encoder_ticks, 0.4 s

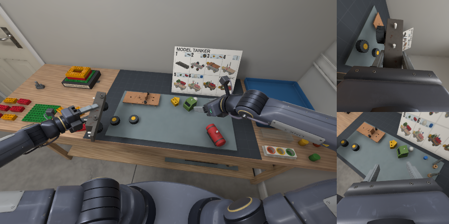R joints 55 38 86 121 105 -37 29, 472 -94 1024, 54 46 -70, 63 -78 -2, 77. L joints 113 39 71 114 40 45 135, 406 388 990, 78 -57 -25, 11 -28 96, 46. Torso joints 495. Base. Camera 46 10 1502, 61 8 -79, 12 -99 0
2676,2481,3022,3429,3241,1631,2375,77,3329,2487,2857,3342,2501,2561,3583,46,495,0,0,2048

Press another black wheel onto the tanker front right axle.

2677,2481,3022,3428,3242,1630,2374,77,3326,2458,2812,3303,2507,2628,3682,36,495,0,0,2048
